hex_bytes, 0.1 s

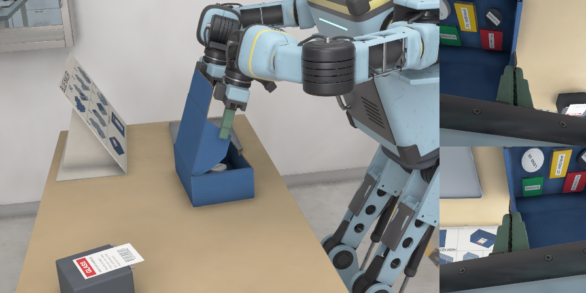R -69 506 1611, -31 95 -7, 35 5 -94, 2. L -16 507 1392, -30 95 -8, 13 -5 -99, 2. Base. Camera 1487, -2 36 93, 100 5 0

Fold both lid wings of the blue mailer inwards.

86382C8257F27278B1F9485D7D48377E771A73DF94800800800
